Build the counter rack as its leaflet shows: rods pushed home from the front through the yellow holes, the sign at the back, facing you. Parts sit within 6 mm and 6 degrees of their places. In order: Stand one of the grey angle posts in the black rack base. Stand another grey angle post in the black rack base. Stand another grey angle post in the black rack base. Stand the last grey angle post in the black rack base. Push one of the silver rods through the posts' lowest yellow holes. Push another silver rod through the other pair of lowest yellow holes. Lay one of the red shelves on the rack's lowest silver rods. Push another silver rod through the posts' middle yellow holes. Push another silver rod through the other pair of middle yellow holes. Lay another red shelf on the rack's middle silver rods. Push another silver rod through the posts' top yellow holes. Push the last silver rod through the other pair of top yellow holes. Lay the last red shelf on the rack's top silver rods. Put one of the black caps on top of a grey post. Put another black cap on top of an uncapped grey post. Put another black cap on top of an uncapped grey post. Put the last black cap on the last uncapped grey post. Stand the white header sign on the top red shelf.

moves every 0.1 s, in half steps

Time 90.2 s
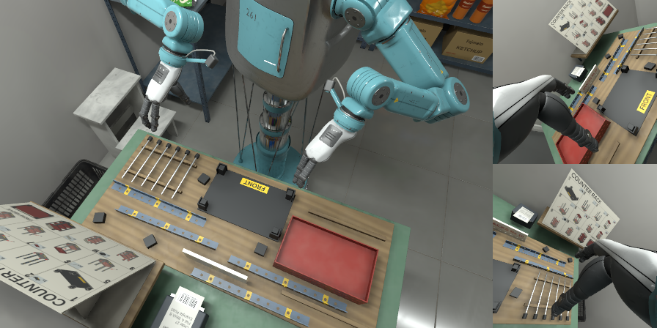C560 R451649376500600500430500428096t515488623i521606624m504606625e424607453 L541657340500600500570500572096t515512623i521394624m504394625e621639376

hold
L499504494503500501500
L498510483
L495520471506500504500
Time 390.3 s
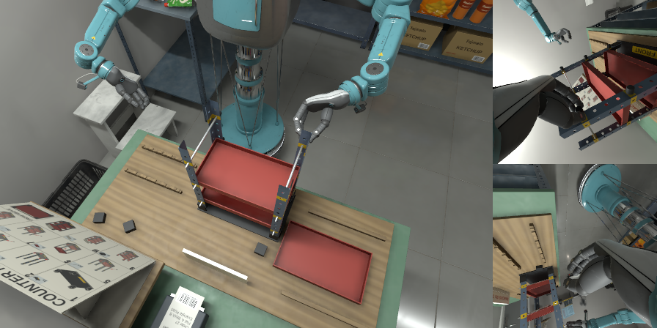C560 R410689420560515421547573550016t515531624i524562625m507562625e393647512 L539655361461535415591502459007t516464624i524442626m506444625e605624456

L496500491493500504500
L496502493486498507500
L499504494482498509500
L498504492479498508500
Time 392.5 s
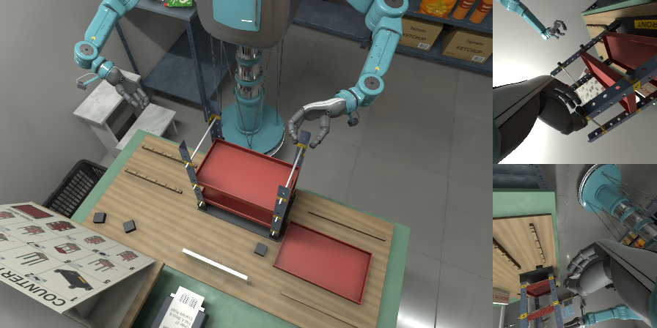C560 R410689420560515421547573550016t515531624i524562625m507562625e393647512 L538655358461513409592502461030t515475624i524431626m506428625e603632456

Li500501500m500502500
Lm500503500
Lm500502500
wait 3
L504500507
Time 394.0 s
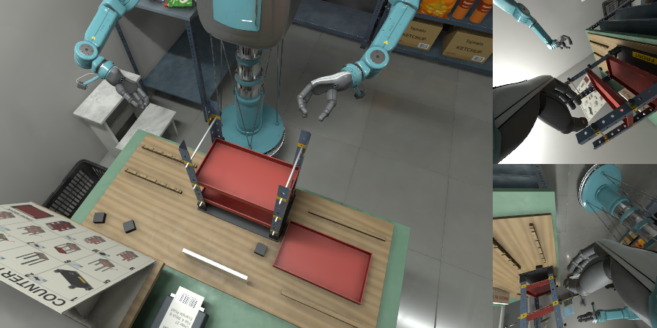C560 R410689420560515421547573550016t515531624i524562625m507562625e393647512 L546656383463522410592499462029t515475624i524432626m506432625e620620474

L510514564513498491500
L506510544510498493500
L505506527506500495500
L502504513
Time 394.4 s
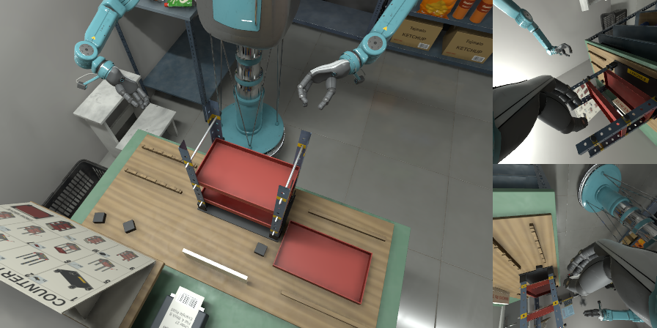C560 R410689420560515421547573550016t515531624i524562625m507562625e393647512 L548658393466531411593497463029t515475624i524432626m506432625e623614480

hold
L500500500
hold
hold
B502502500
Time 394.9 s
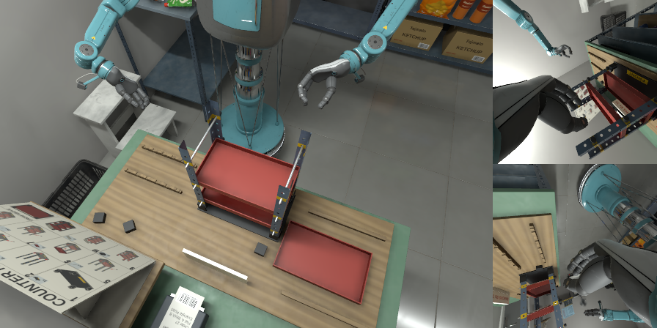C560 R410689420560515421547573550016t515531624i524562625m507562625e393647512 L548658394465531412593497463029t515475624i524432626m506432625e623613481

B507507500
B514513500
B522520500
B530527501
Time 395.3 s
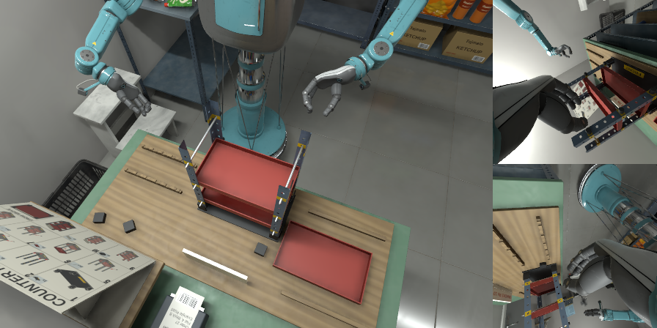C560 R413689413560515421547573550016t515531624i524562625m507562625e396647504 L550658387465531411593497463029t515475624i524432626m506432625e626613473

B536533501
B541538500
B544541500
B546543501
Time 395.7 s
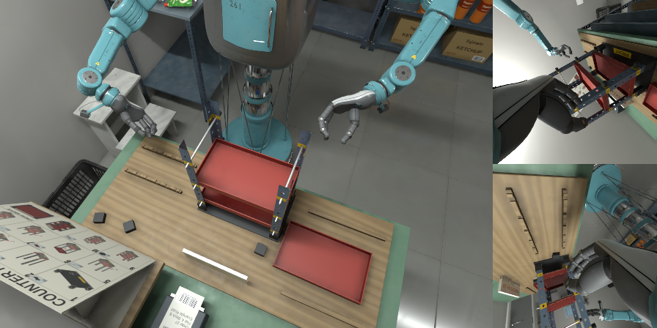C560 R422689386560515421547573550016t515531624i524562625m507562625e404647482 L560659360466531411593497463029t515475624i524432626m506432625e634613451

B548544501
B548544500
B547543500
B544541501
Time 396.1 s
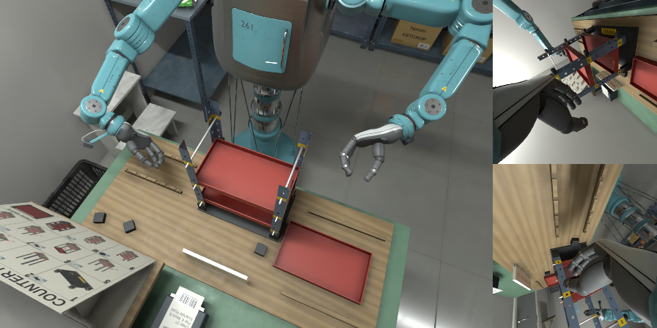C560 R432689359560515422547573550016t515531624i524562625m507562625e414647454 L570659333466531411593497463029t515475624i524432626m506432625e644613424

B539537501
B534532500
B528526500
B522519500
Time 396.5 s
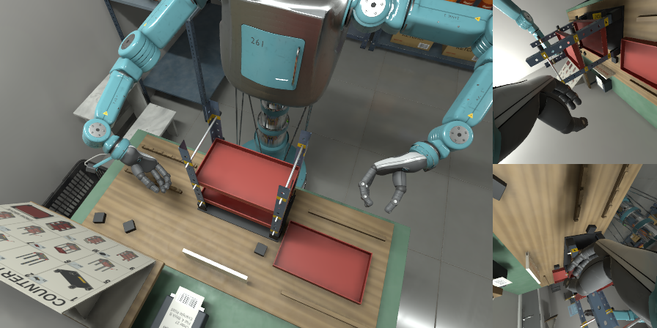C560 R439689340560515422547573550016t515531624i524562625m507562625e421647434 L577659314466531411593497463029t515475624i524432626m506432625e651613404

B514513500
B506506500
hold
hold
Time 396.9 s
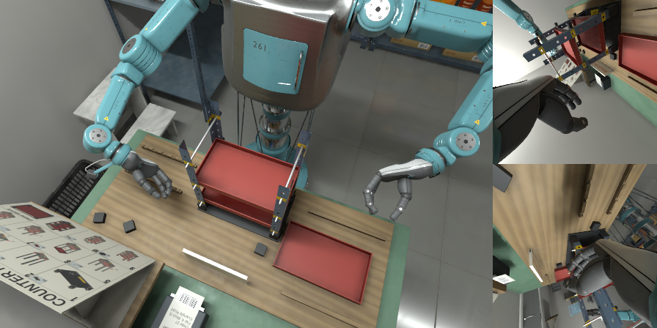C560 R440689338560515422547573550016t515531624i524562625m507562625e423647429 L578658312466531411593497463029t515475624i524432626m506432625e653613399

hold
hold
hold
hold
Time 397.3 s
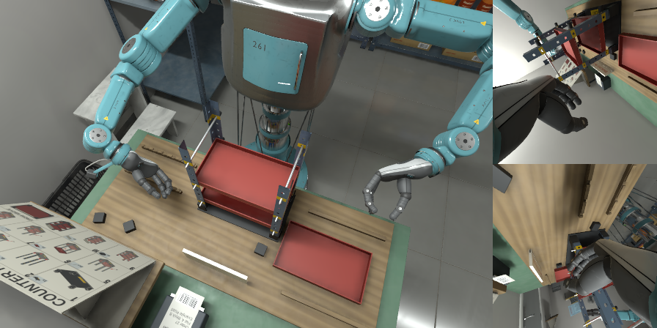C560 R440689337560515422547573550016t515531624i524562625m507562625e423647429 L578659312466531411593497463029t515475624i524432626m506432625e653613399

hold
hold
L496510497500502500500t500499500i500503499m500501500
L488520495499504498500t500495500i500506499m500504500
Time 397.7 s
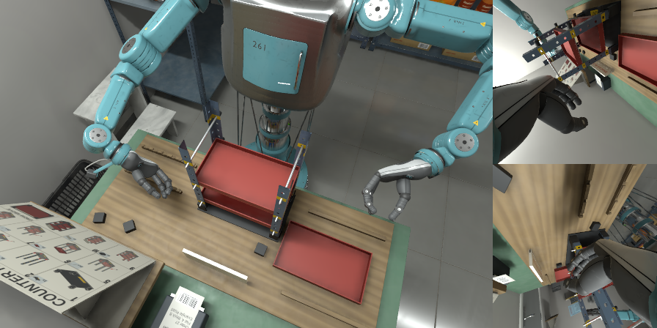C560 R440689337560515422547573550016t515531624i524562625m507562625e423647429 L578659311465531412593497463028t515475624i524432626m506432625e653614399

L479540490497506495500i500505500
L470556486496510493500t500495500m500504500
L461576484497514490500i499500500m500501500
L453590483496518487500t500490498i499504499m500504499
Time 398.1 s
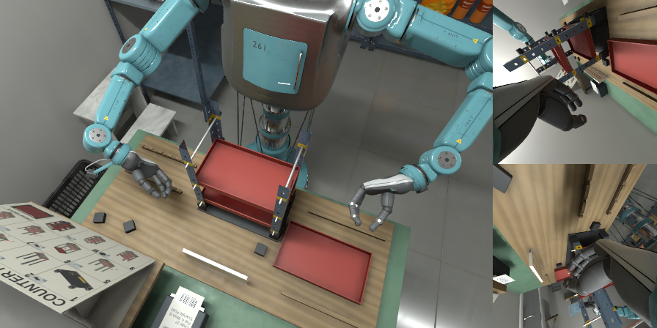C560 R440689337560515422547573550016t515531624i524562625m507562625e423647429 L570673308459531414589491455018t516469624i523437625m506436625e649622392

L454598485496522479500t500499500i500502500m500501500
L455596487497524477500t500492498i500505499m500504499
L462586490500524473500t499504501i501498501m500500501
L469574496501526470500
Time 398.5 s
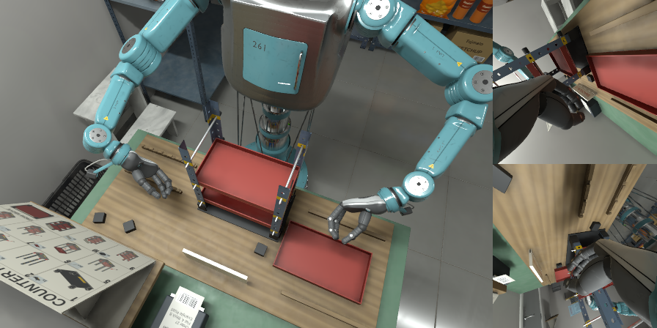C560 R440689337560515422547573550016t515531624i524562625m507562625e423647429 L562691306451536421578477442009t515464623i523441625m506439624e640634382

L479560499503526470500
L485552501503526470500i500499500
L490542503503524470500
L493534504504524469500
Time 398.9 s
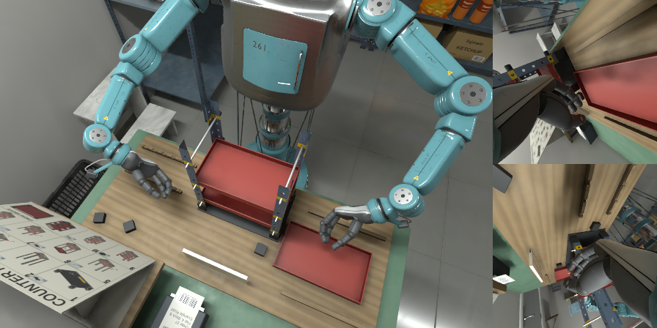C560 R440689337560515422547573550016t515531624i524562625m507562625e423647429 L558702306446549431559463428016t515468624i524438626m506438625e631636374

L496528506506524468500
L499524507504522469500e464486469
L502520508504522469500
L504516509504522469500
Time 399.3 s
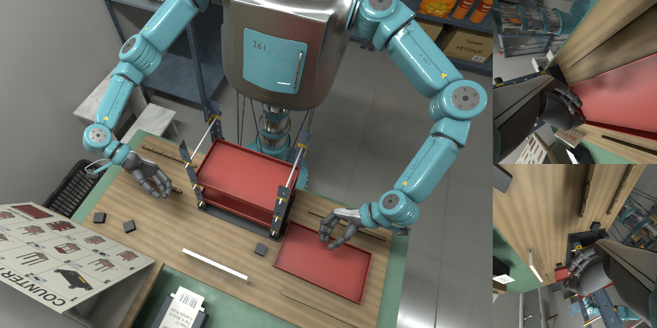C560 R440689337560515422547573550016t515531624i524562625m507562625e423647429 L558709309449565444533455417016t515469624i524438626m506438625e624633368

L505514511506522468500
L505512511505522466500
L505508511504522467500
L506506513504522467500
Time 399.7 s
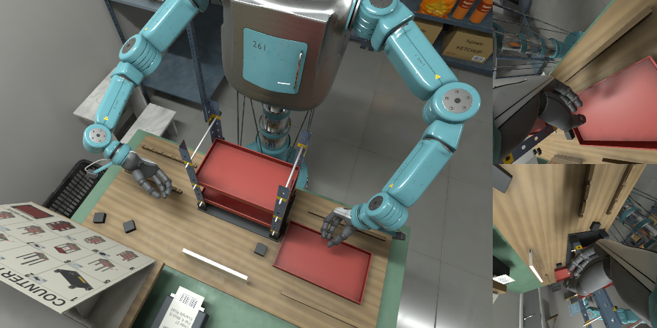C560 R440689337560515422547573550016t515531624i524562625m507562625e423647429 L560712311457578454508452412016t515469624i524438626m506438625e617631363

L509506513504522467500
L511506513504520467500
L512506514504520467500
L510506515504520467500
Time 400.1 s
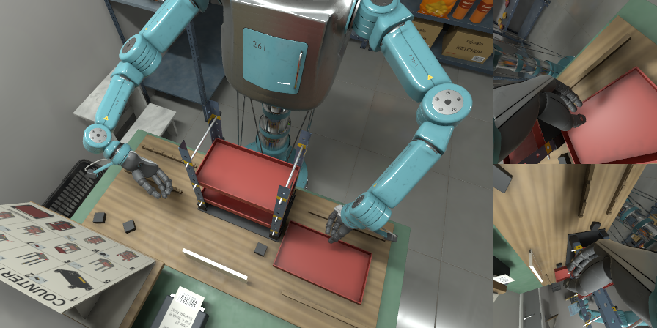C560 R440689337560515422547573550016t515531624i524562625m507562625e423647429 L562713315471588462483456412016t515469624i524438626m506438625e611629360

L507508514504520469500
L508510512504518471500
L507514510502514477500
L506518508500510482500
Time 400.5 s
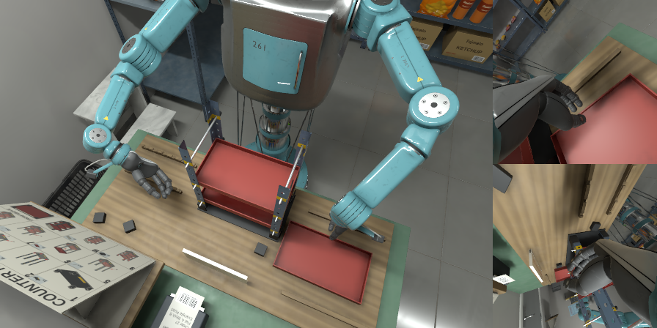C560 R440689337560515422547573550016t515531624i524562625m507562625e423647429 L564716317484593466465463414016t515469624i524438626m506438625e603628358

L503524505500506491500
L501524502
L500516500
hold
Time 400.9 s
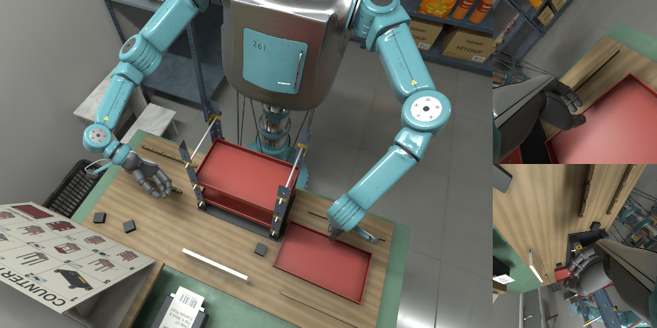C560 R440689337560515422547573550016t515531624i524562625m507562625e423647429 L565720318486593467463464415016t515469624i524438626m506438625e601631357

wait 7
L499500503
hold
hold
hold
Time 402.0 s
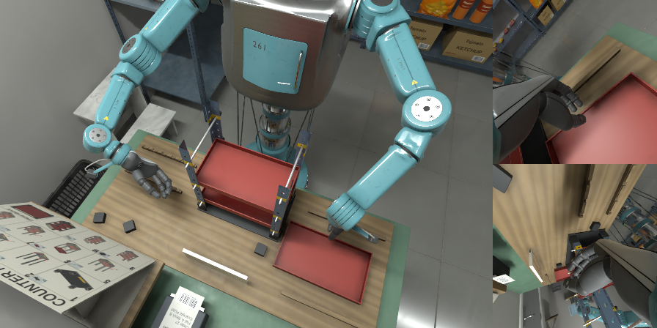C560 R440689337560515422547573550016t515531624i524562625m507562625e423647429 L565720318485593467463464415016t515469624i524438626m506438625e601630357

L502508499
L502518499
L501530502
L499536503
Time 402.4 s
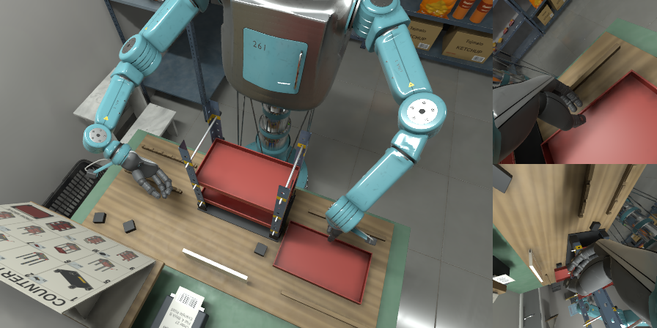C560 R440689337560515422547573550016t515531624i524562625m507562625e423647429 L565724318486593467463464415016t515469624i524438626m506438625e600633358

L498532501
L500522500
L500510500
hold
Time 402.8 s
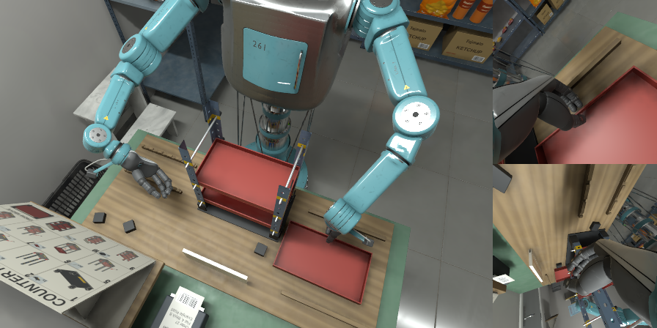C560 R440689338560515422547573550016t515531624i524562625m507562625e423647429 L565728318486593467463464415015t515469624i523439625m506438625e598635358

hold
Lt501497500i501501501m500503500
Lt501494500i500503501m500505500
Li500504500m500505500
Lt500495500i500505500m500505500
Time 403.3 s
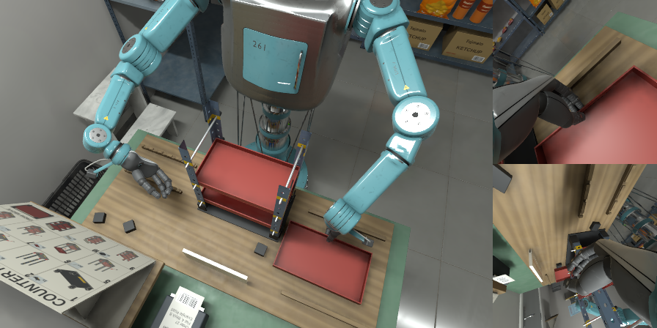C560 R440689337560515422547573550016t515531624i524562625m507562625e423647429 L565728318486593467463464415005t515464625i523444625m506443625e598635358

Lt500495500i500505500m500505500
L500502500t500499500i500504500m500505500
Lt500495498i500501499m500502499
Lt501485494i499505497m500505496
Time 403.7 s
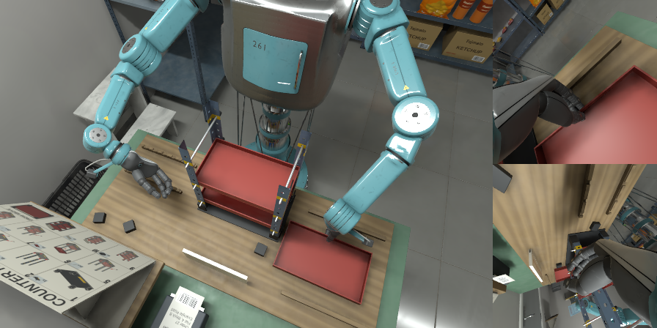C560 R440689337560515422547573550016t515531624i524562625m507562625e423647429 L565728318486593467463464415001t515463625i524447625m506446626e598636358

Lt502475489i498509495m499509494
Lt503474488i497511495m499511494
Lt503476489
hold
hold
Lt504476490
Lt505476490
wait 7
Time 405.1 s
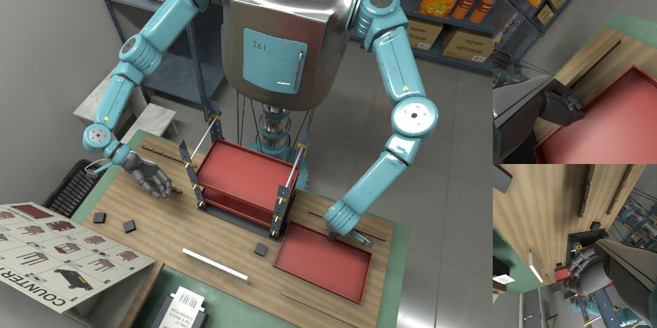C560 R440689337560515422547573550016t515531624i524562625m507562625e423647429 L565728318486593467463464415000t516460624i523447624m506446625e597636358

L501490502498500501500
L501476502495500503500
L500456500491500504500
L499442498489500505500e538452499
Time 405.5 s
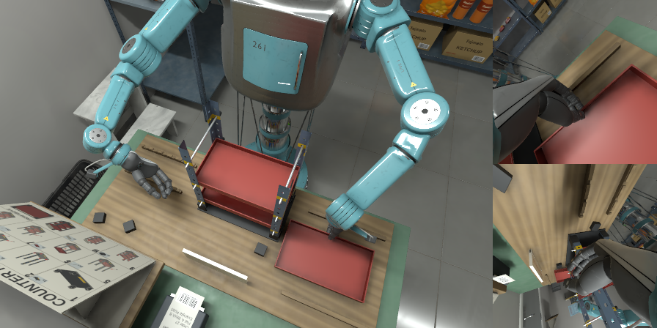C560 R440689337560515422547573550016t515531624i524562625m507562625e423647429 L565722318484592464463461416000t516461624i523447625m506446625e601632358

L500432496487498506500e541450502
L500422491487496506500t503475489
L498410479488492504500t501475489
L495400467490486503500
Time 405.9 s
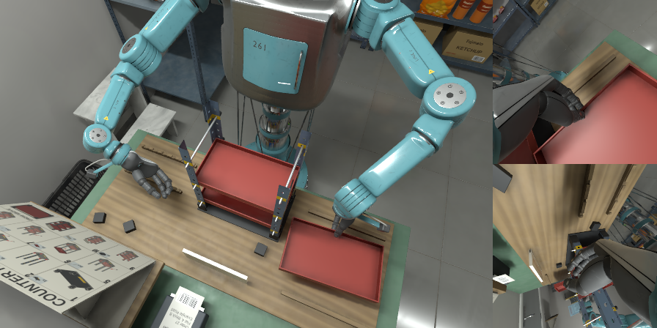C560 R440689337560515422547573550016t515531624i524562625m507562625e423647429 L565705315484588456468453418000t516461624i523447625m506446625e608623358

L487396462493484504500t500475489
L482396460495484503500
L472396462495484503500
L465396466495486503500
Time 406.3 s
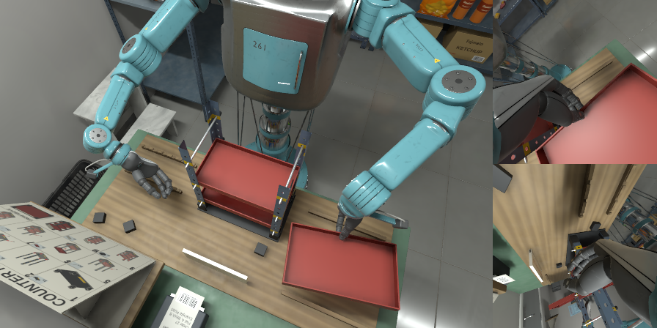C560 R440689337560515422547573550016t515531624i524562625m507562625e423647429 L561683307487587452479451416000t515461624i523447625m506446625e607614358

L458396474497488504500
L453396483497490504500
L449398492496492502500e457452499
L446400500496492502500e457452499
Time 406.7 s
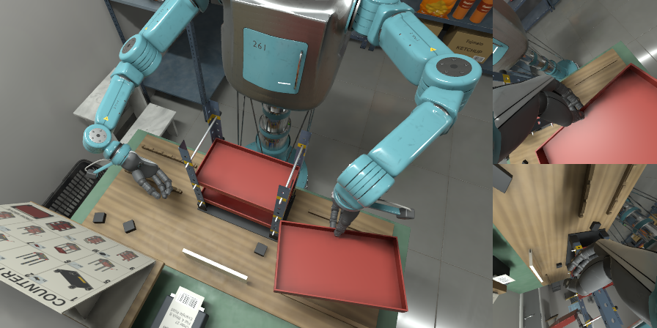C560 R440689337560515422547573550016t515531624i524562625m507562625e423647429 L551662303490587451485450415000t515461624i523447625m506446625e598606356

L445400510497496504500e461454502
L445402519499498503500e463454507
L445404530499500503500
L445410541499502503500
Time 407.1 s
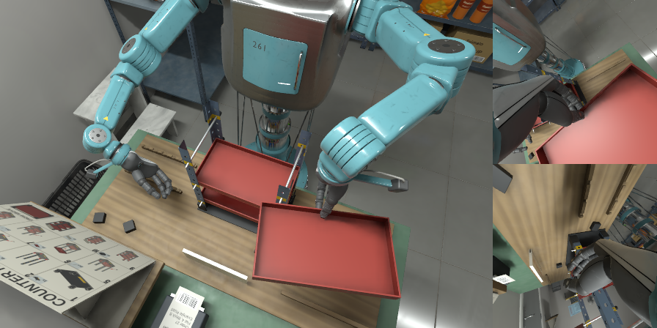C560 R440689337560515422547573550016t515531624i524562625m507562625e423647429 L539642308488587452488450414000t515461624i523447625m506446625e589596357

L447414551499506503500
L448422562499510503500
L450432574501512502500
L450444583501514502500
